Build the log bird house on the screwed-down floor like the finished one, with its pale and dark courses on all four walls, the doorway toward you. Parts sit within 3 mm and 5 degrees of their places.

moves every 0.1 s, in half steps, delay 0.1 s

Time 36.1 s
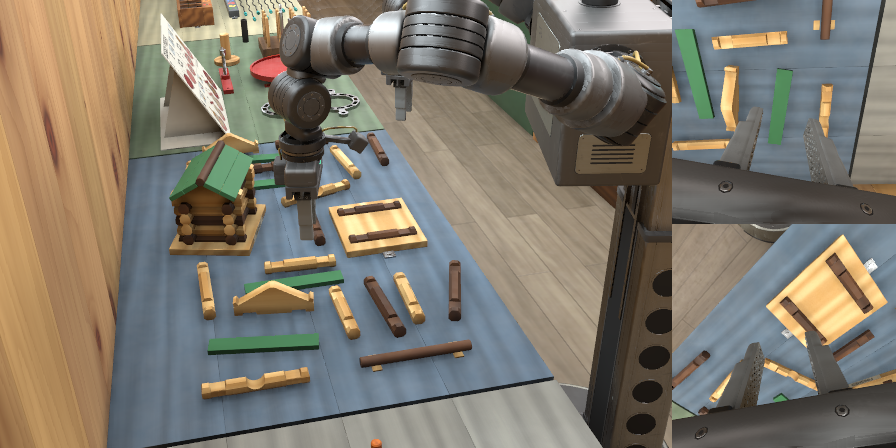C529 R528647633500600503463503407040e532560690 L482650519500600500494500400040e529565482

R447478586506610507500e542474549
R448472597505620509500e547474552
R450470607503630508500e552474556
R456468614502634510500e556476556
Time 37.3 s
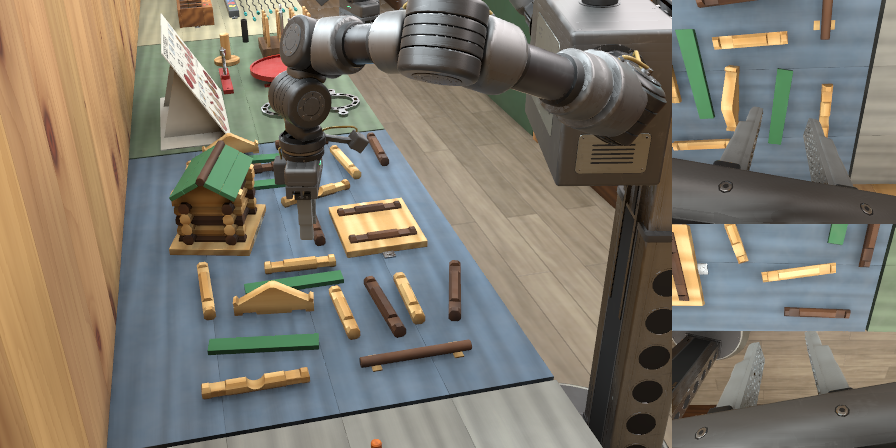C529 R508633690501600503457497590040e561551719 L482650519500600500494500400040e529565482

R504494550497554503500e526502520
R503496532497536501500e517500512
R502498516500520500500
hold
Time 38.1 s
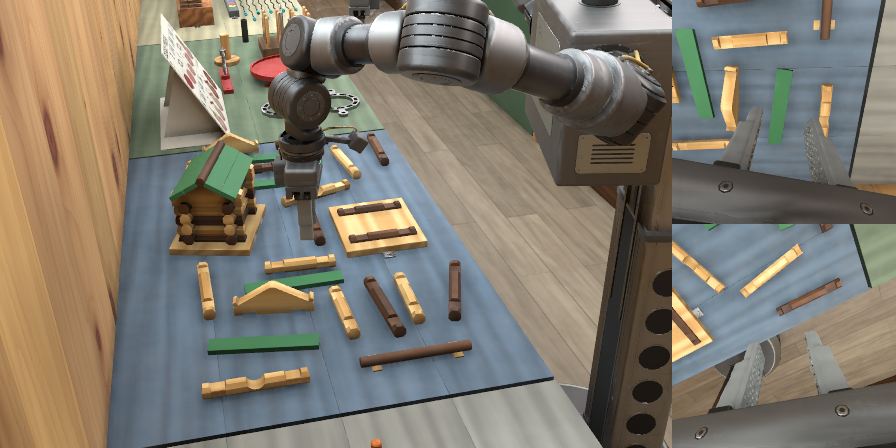C529 R509631703500600500506500600040e567551723 L482650519500600500494500400040e529564482

B500500495
B500500485
B500500472
R503502503 L500498504 B500500459
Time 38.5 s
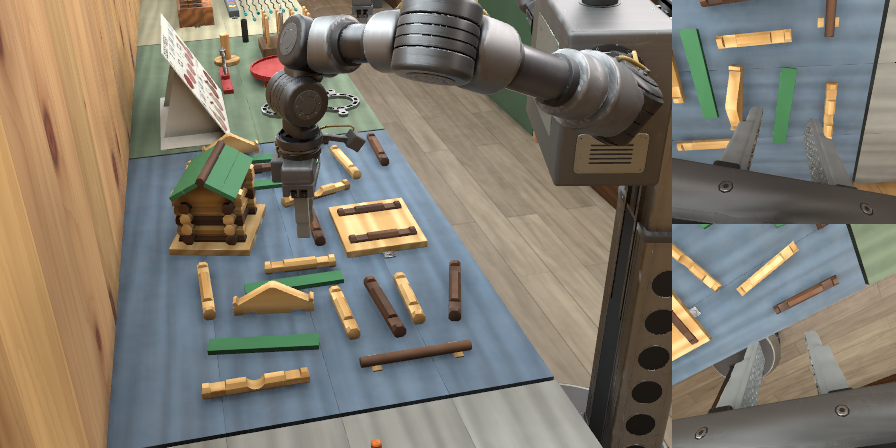C529 R512631706500600501509499600040e569551724 L480650523500600500491500400040e527564483

R504502506 B500500449
L499498506 B500500439
B500500432
R502498501 B500500425
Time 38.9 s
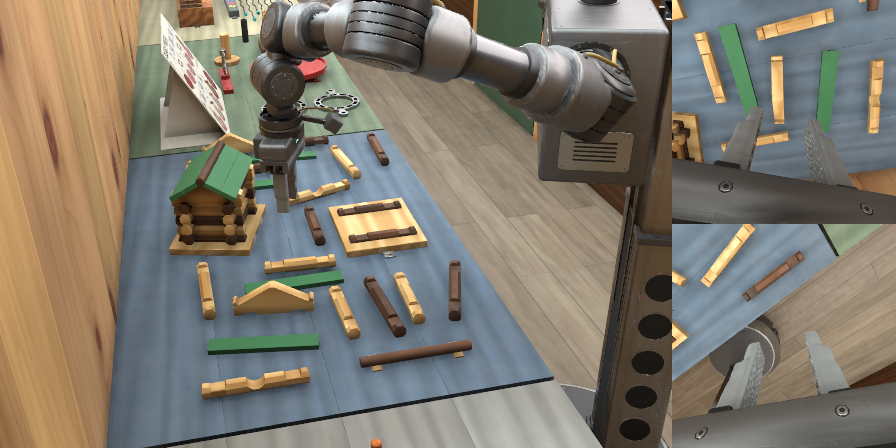C529 R531631722500600500524500597040e588551730 L471650546500600500476500403040e513564498

B500500422
B500500420
B500500418
B500500419
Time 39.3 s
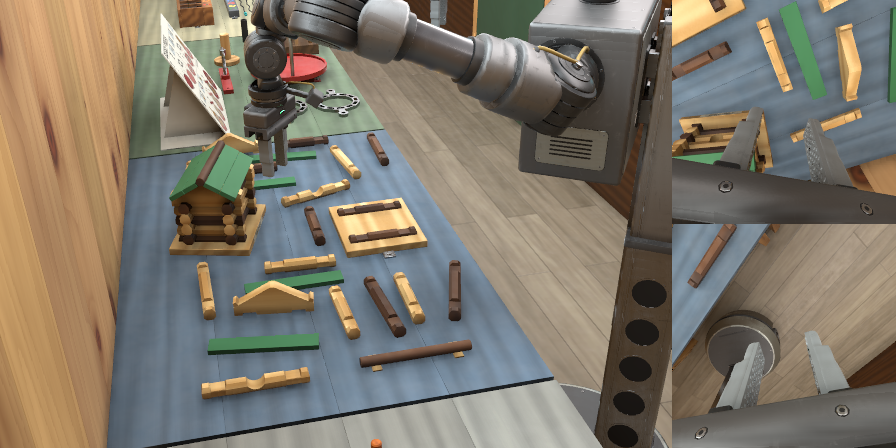C529 R559631738500600500542500591040e620551735 L465650577500600500458500409040e495564525

L500500500 B500500422
B500500428
B500500435
B500500443
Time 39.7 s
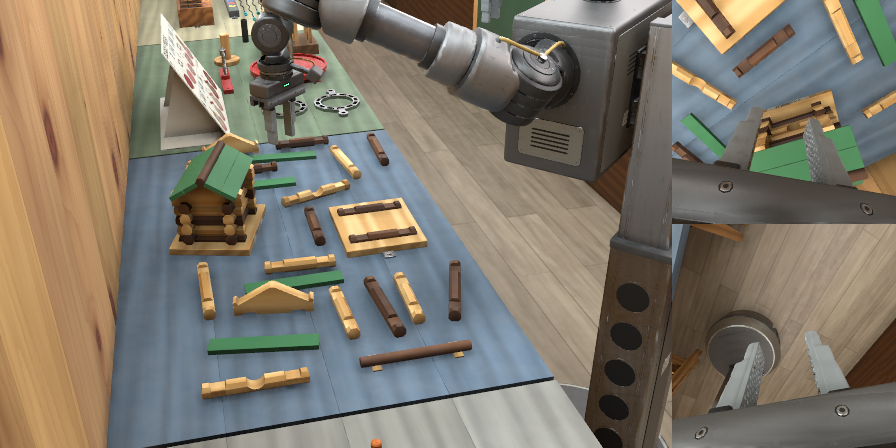C529 R593631749500600500562500579040e652551732 L466650613500600500438500421040e483564555

R499500497 B500500453
L500500496 B500500463
R496500498 B500500475
B500500488
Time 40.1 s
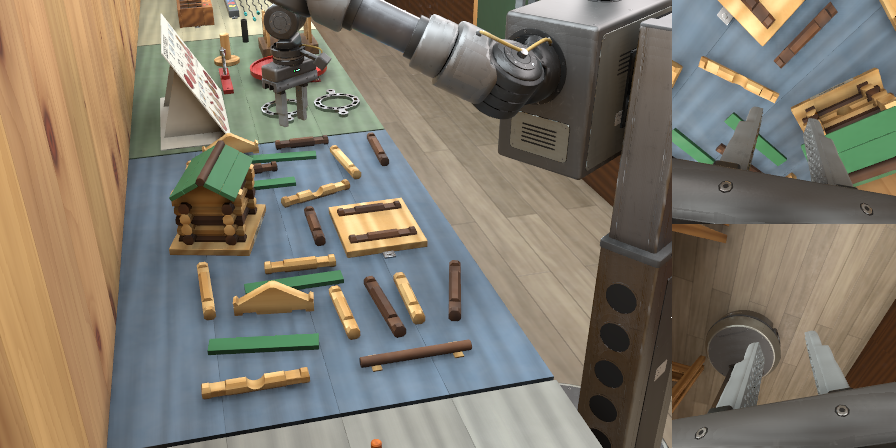C529 R617631751500600500573500568040e672551726 L471650636500600500427500432040e479564576

R495498498 L497500497 B505500497
R496498498500500500500 B516500501
B530500501
B543500500
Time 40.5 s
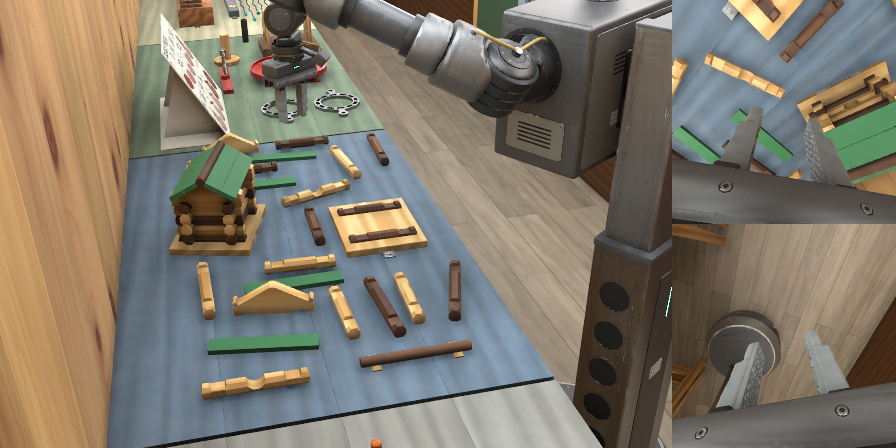C529 R617630753500600501574500568040e673551727 L469649639500600501426500432040e477564580

B554500500
B561500500
B564500500
B563500500
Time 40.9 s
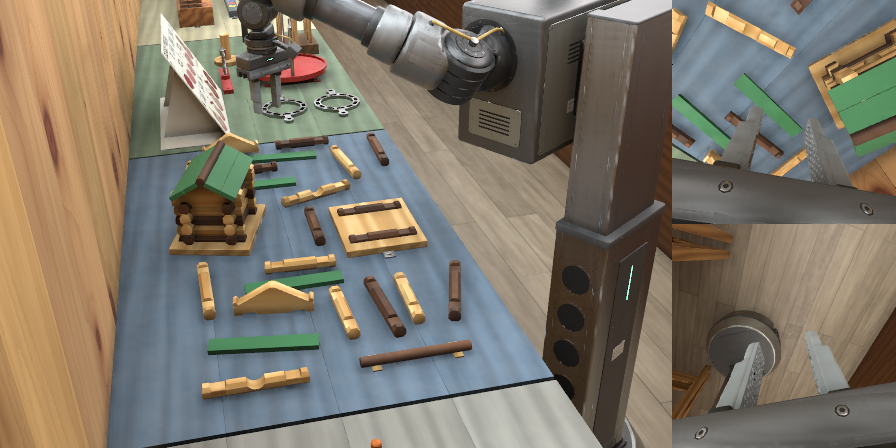C529 R601631771500600500574500568040e659551742 L453650658500600500426500432040e463565595

B558500500
B550500500
B539500500
L504496495 B525500500
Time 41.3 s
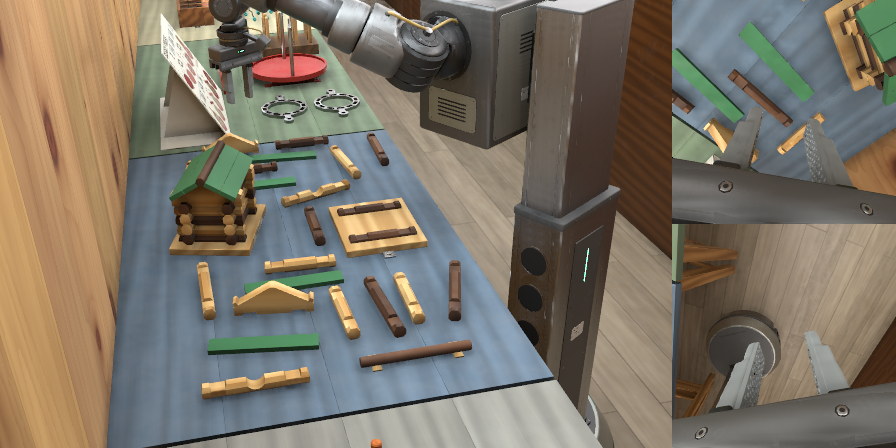C529 R585631788500600500574500568040e642551760 L437650675500600500426500432040e447565614

B511500501
B502500505
B499500513
R502498496 B500500524
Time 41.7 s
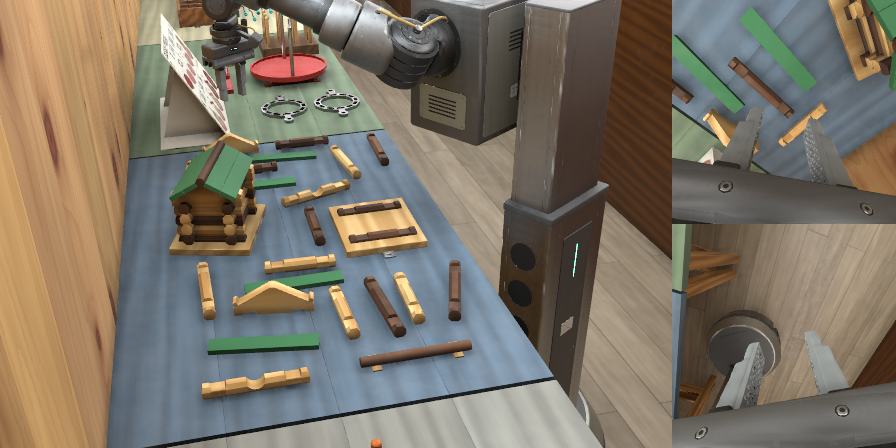C529 R581631791500600500573500568040e637551765 L434650677500600500427500432040e442564618

L496502500 B500500534
R490502502 L494504499 B500500543
B500500552
B500500559
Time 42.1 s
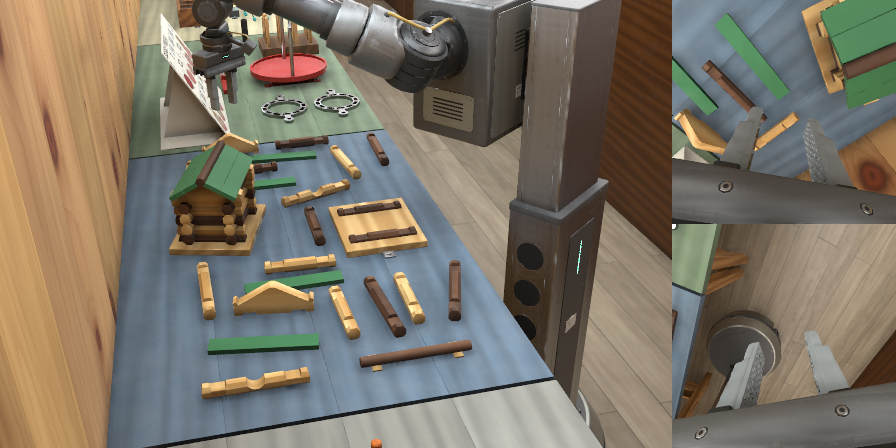C529 R564632790500600500566500575040e625551769 L430650660500600500434500425040e444564605

L502498496 B500500566
R499498497 B500500572
L499502497 B500500577
B500500580
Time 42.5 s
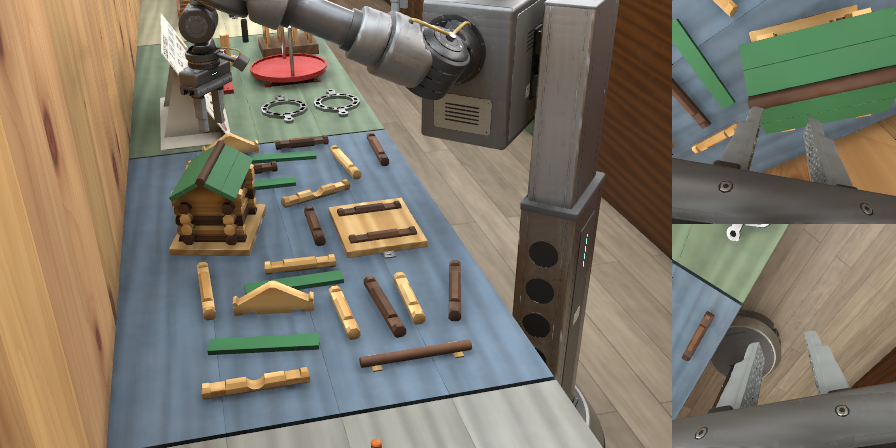C529 R533631782500600500550500587040e598551774 L428650629500600500450500413040e452564578

B500500584
B500500585
B500500585
R500500500 B500500584
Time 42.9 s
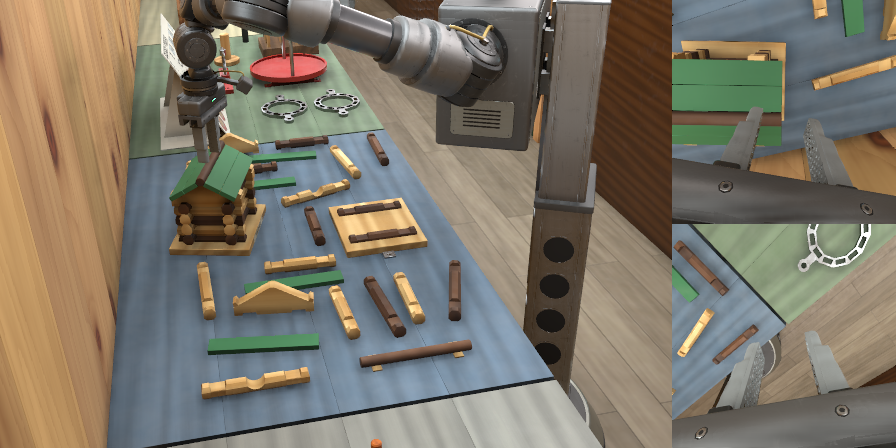C529 R499631765500600500527500596040e564551773 L433650591500600500473500404040e468565548

B500500582
B500500579
B500500573
B500500567
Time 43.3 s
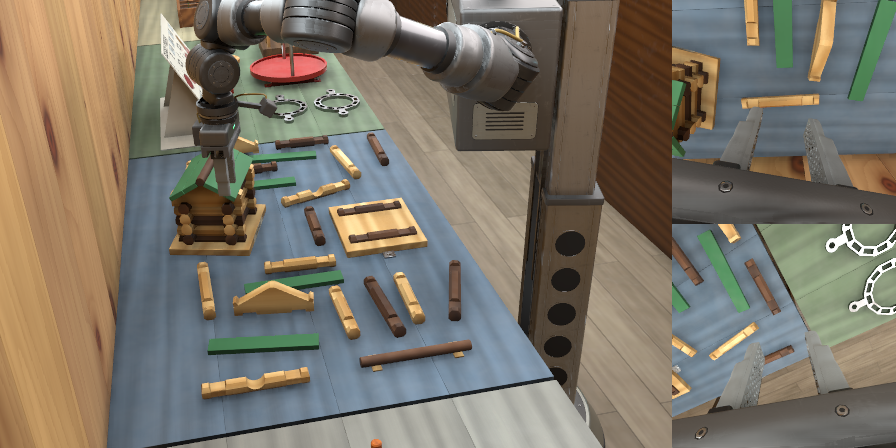C529 R473631744500600500507500600040e531551763 L445650560500600500493500400040e491565522

R504500502 L501498503 B500500560
R503500503 B500500553
B500500544
R501500503 B500500536
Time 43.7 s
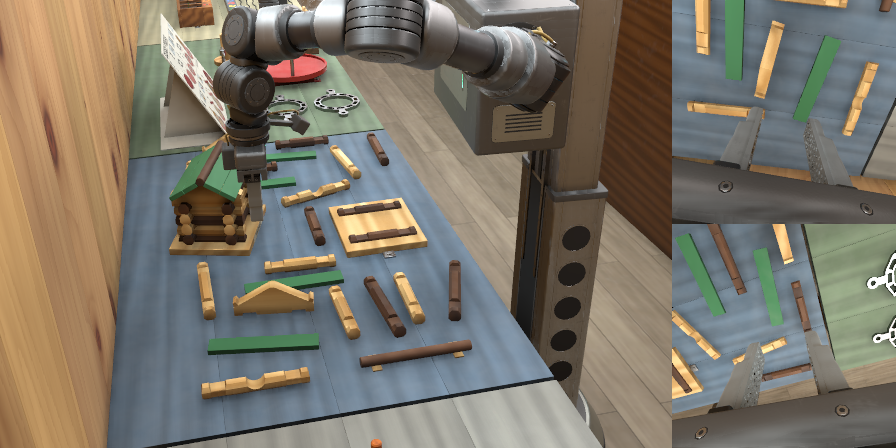C529 R453631720500600500487500599040e509551752 L462650534500600500513500401040e512565507

R501500503 L499500502 B500500526
B500500515
R502500505 L498498504
L498498504
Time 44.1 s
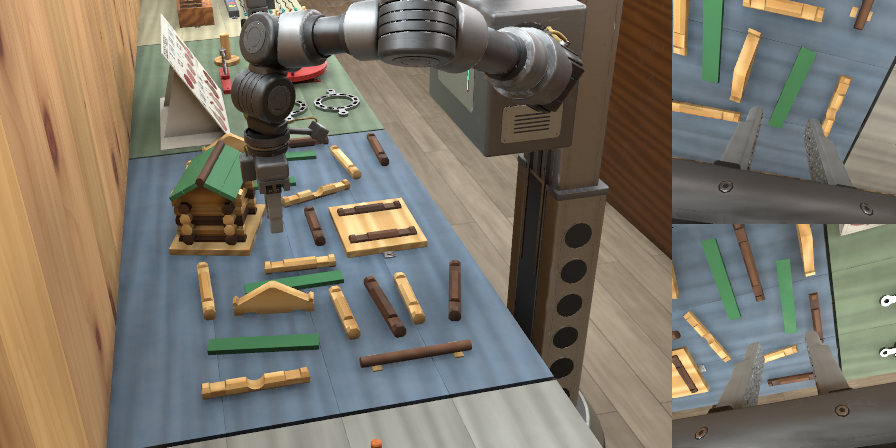C529 R448631711500600500481500598040e499551745 L468650526500600500519500402040e523565502

hold
hold
hold
R499502497 L503502499500502500500
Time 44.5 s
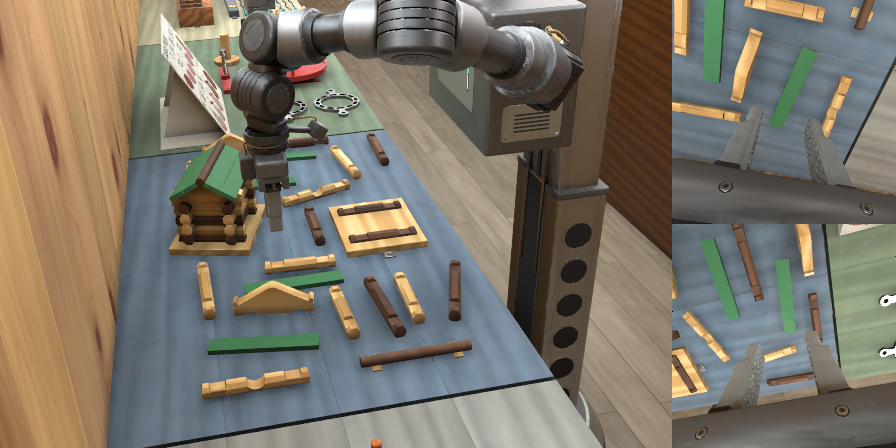C529 R448631712500600500481500598040e499551745 L468650527500600500519500402040e522565502

R493514495 L513510501500512500500
R487532490 L528520506500524500500
R478556480 L547538508500542500500
R470576469 L563552510500558500500
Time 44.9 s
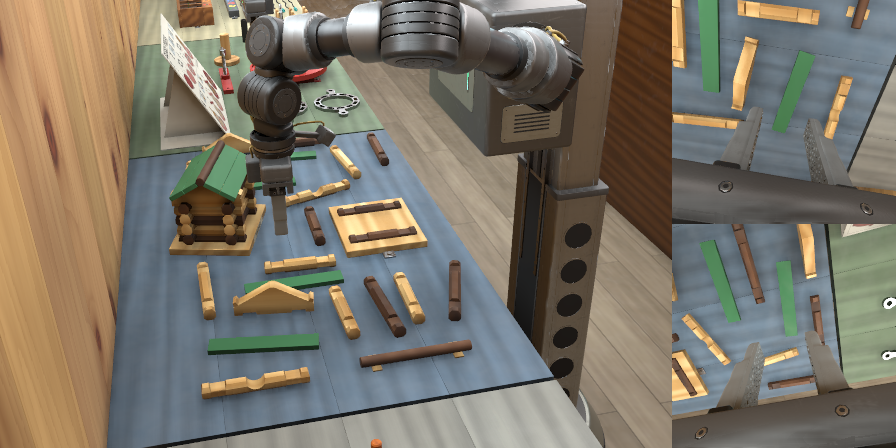C529 R447635710500600500481500598040e498552745 L471652527500600500509500400040e523565500

R464594462e441560480 L576564512500570500500
R459602460e435574478 L584568513500578500500
R458606462e435582473 L587570517501580498500
R458606462e440576467 L589570517501580498500e523548464
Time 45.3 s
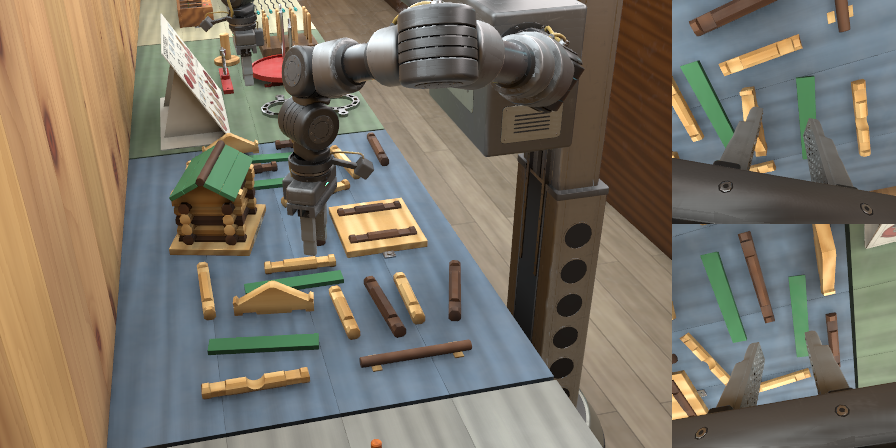C529 R439653703500600500481500598040e487563741 L486665529500600500462500407040e528570494

R458606462e444582464 L589570516501580498500e518556464
R459604460e448578459 L586568514502578501500e517554471
R461600461e454582460 L582566512500576500500
R463594464e461578459 L578562513500570500500e509554480
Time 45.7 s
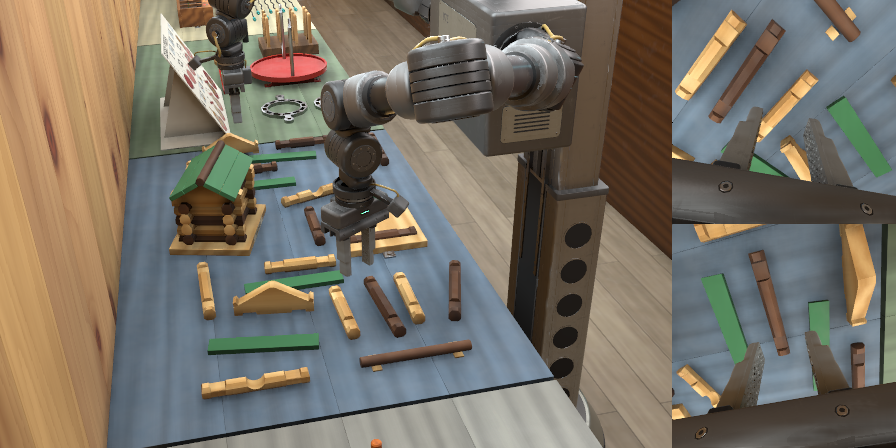C529 R431673696501600500481500598040e475578733 L503678532500600500420500440040e532580487

R470574474 L562548512500556500500e508556482
R478556480 L546536509500542500500e506548485
R490528489 L524520504500522500500
L511508500
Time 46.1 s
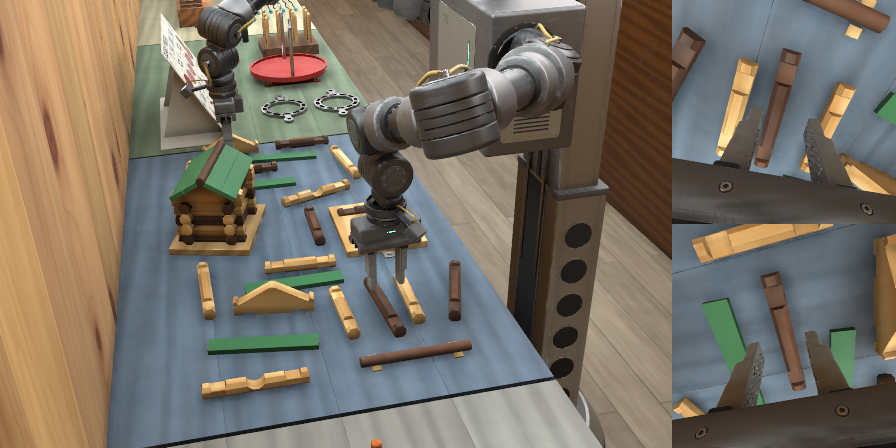C529 R426687691500600500481500598040e469590726 L514687534500600500404500471040e533589484

R499500502
hold
hold
hold
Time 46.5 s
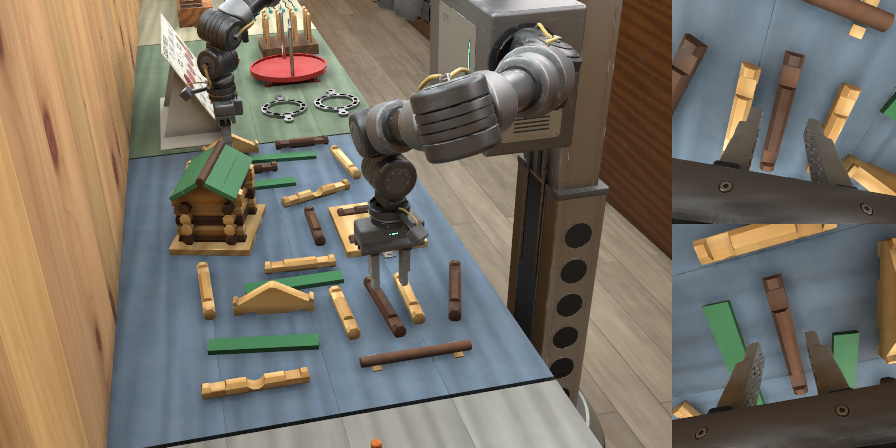C529 R426688690500600500481500598040e469591725 L515688534500600500404500472040e533591484

R513524501
R524550504500498500500
R534572506
R534574506
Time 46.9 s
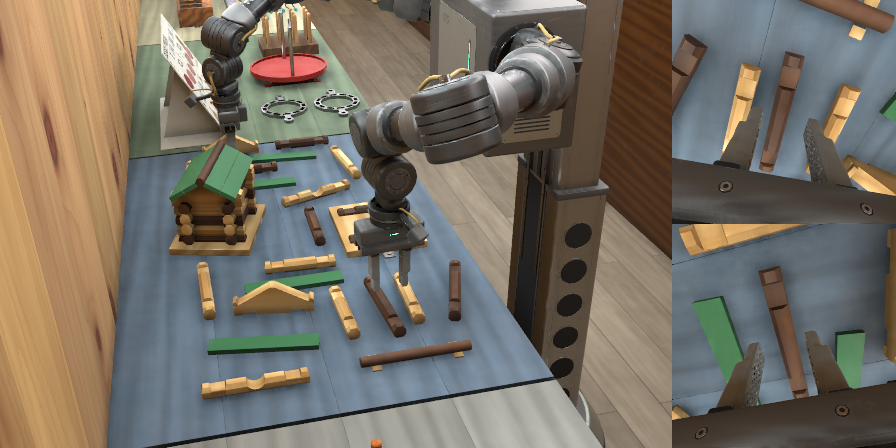C529 R429694691500600500480500598040e469594726 L515688534500600500404500472040e533591484

R526562505
R516544503
R506520501
R502508501
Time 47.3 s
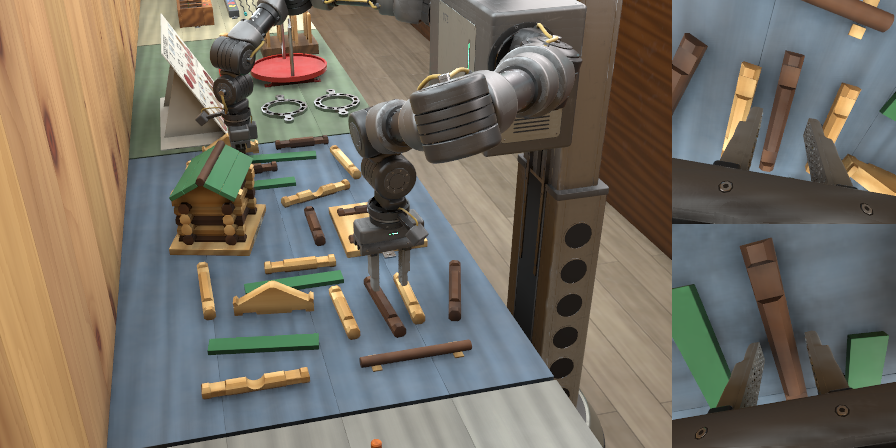C529 R433705692500600500480500598040e469601728 L514688534500600500404500472040e533591484

hold
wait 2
R500500500500500500460
hold
hold
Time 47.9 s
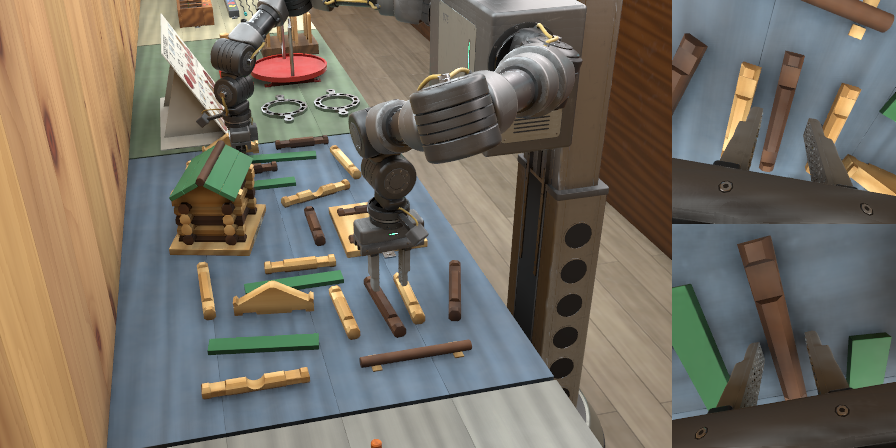C529 R433705692500600500480500598040e469602728 L515688534500600500404500472040e533591484

hold
hold
hold
R501488498
R501470498
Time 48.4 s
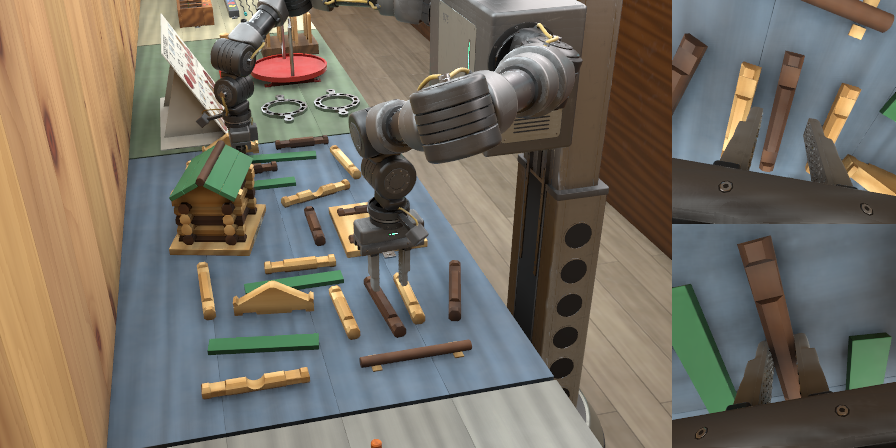C529 R433705692500600500480500598021e469602728 L515688534500600500404500472040e533591484

R509444489500494500500
R526422472500484500500
R544410450500472500500
R560408433500462500500e504434486
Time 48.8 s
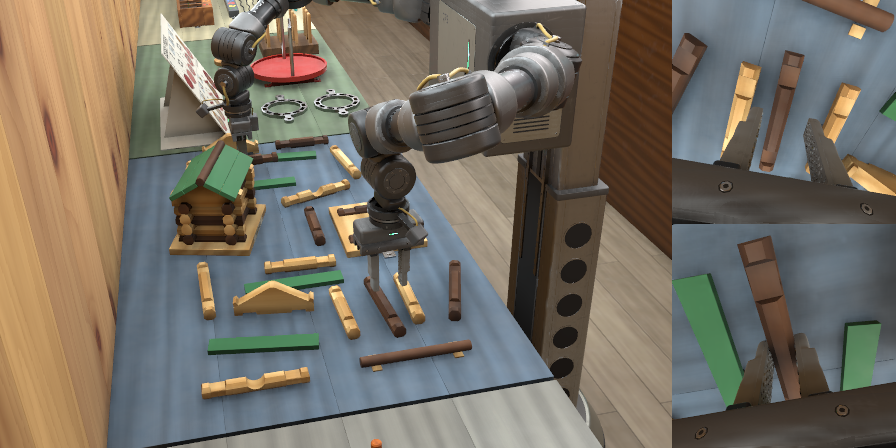C529 R435696690500600500476500597021e470596730 L514688534500600500404500472040e533591484

R569410423501454498500e501430472
R573410419501452498500e501428463
R574412417501452498500
R577414416499452497500
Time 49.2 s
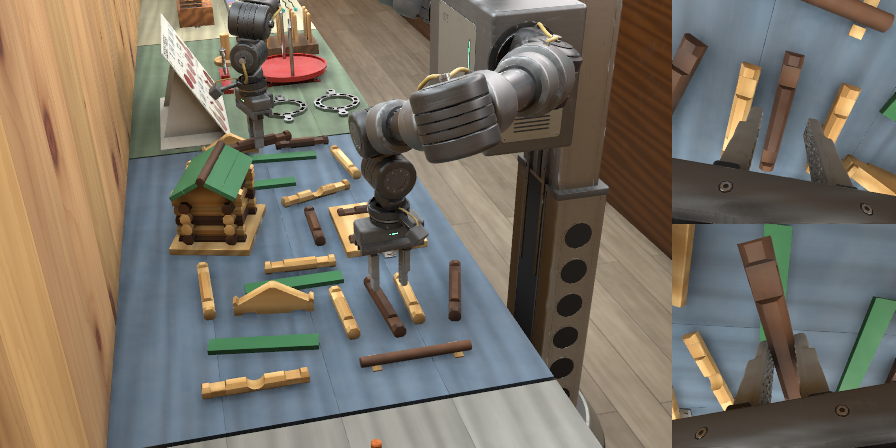C529 R445681678499600500454500589021e471583726 L515688534500600500404500472040e533591484

R581432411499448497500
R586466405501444498500
R588504401500442500500e483486405
R588534401501444498500
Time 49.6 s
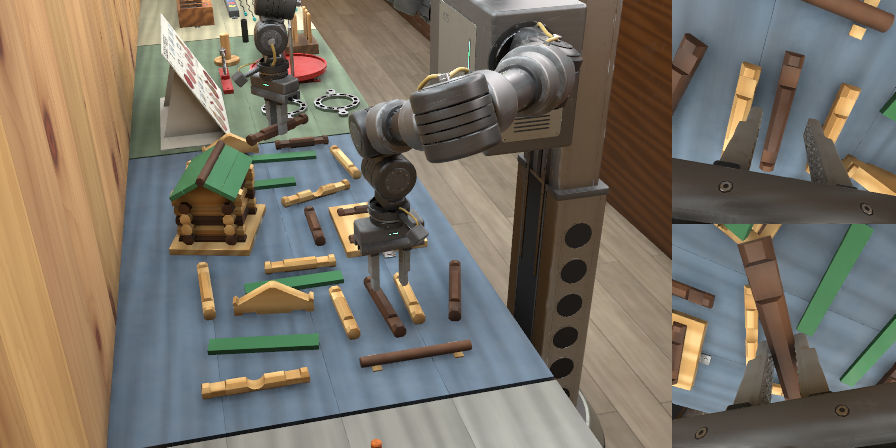C529 R462666659500600500424500565021e470573715 L515688534500600500404500472040e533590484

R586552405499446497500
R585560406498446499500
R585562406498444499500
R583560406500446500500
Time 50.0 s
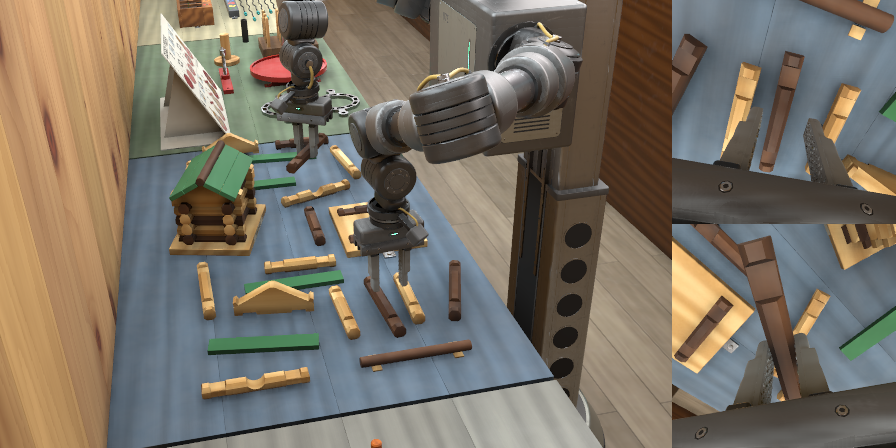C529 R479674640500600501405500532021e466577693 L514688534500600500404500472040e533590484

R583558408500448500500e511540367
R578554412498450499500
R567546427498456499500
R552536442498466499500
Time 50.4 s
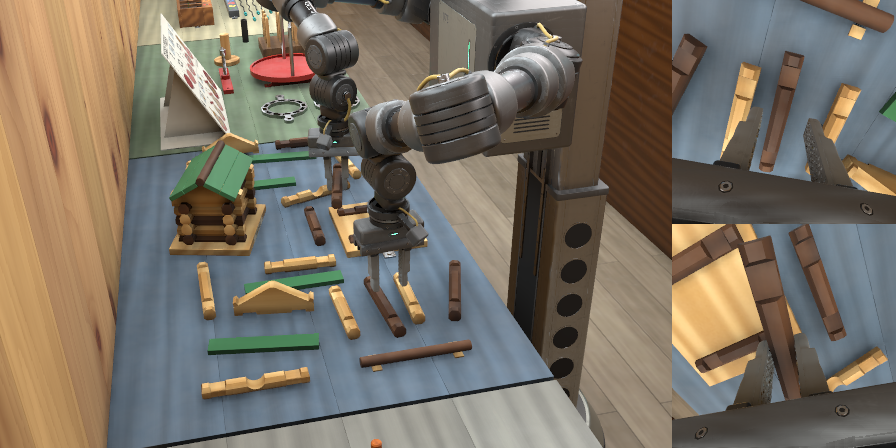C529 R494686622500600501400500497021e467585667 L515688534500600500404500472040e533591484

R532524466500478500500
R516512483
hold
hold
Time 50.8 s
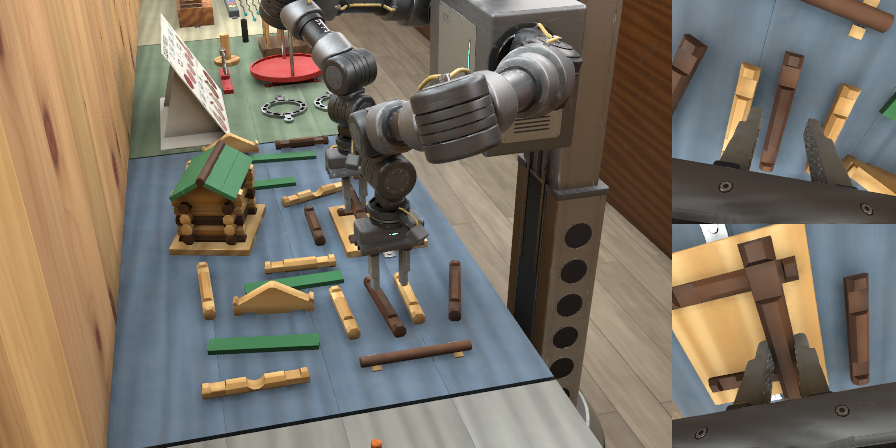C529 R502691614500600501402500480021e470590655 L515688534500600500404500472040e533591484

hold
hold
R497518503 L499524513500502500500
R495534502497500501500 L495550526
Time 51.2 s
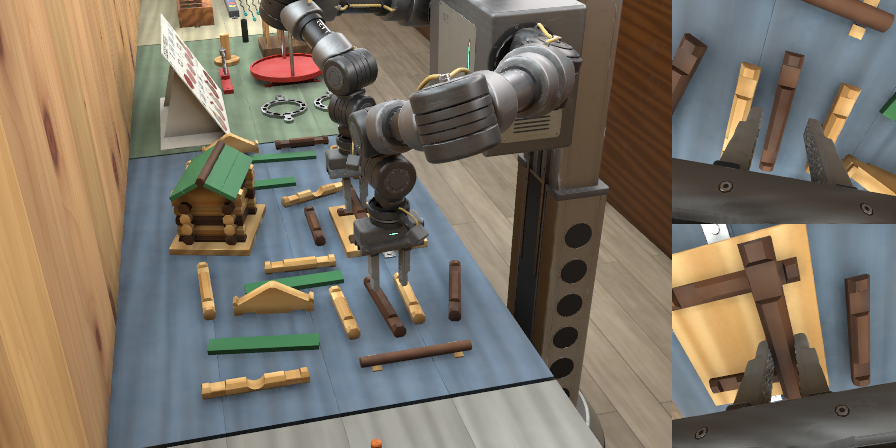C529 R502691614500600500402500480021e470590655 L514688534500600500404500472040e533591484

R497544503 L491572535
R497538501 L488574536
R499530502 L492560527
R502520501 L497542516
